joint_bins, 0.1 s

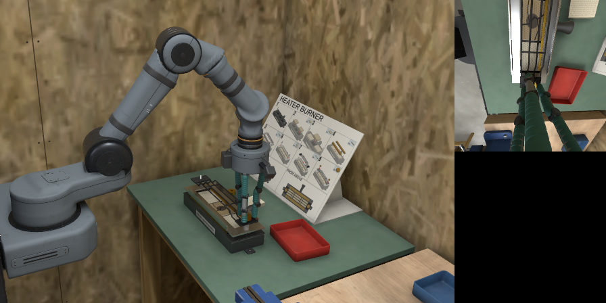R joints -9 21 29 109 -13 49 -160, 559 -45 104, 0 0 -100, 70 71 0, 29. Torso joints 796. Base. Camera -110 -1090 826, 46 79 -40, 87 -49 3

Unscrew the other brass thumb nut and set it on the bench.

125 132 128 127 127 128 147 69 128 128 128 128
